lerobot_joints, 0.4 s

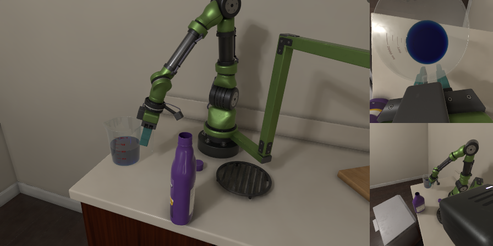R joints -31 2 -31 141 -20 28 30, 298 -22 85, 24 -11 -97, -43 -90 0, 26. Camera 534 758 552, -40 -80 -44, -90 43 4
{"j1.pos": -30.9, "j2.pos": 1.9, "j3.pos": -30.8, "j4.pos": 141.0, "j5.pos": -20.3, "j6.pos": 27.9, "j7.pos": 29.9, "grip.pos": 28}

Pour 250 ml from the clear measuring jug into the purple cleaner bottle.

{"j1.pos": -30.9, "j2.pos": 1.5, "j3.pos": -30.8, "j4.pos": 140.9, "j5.pos": -20.8, "j6.pos": 28.4, "j7.pos": 30.1, "grip.pos": 1}
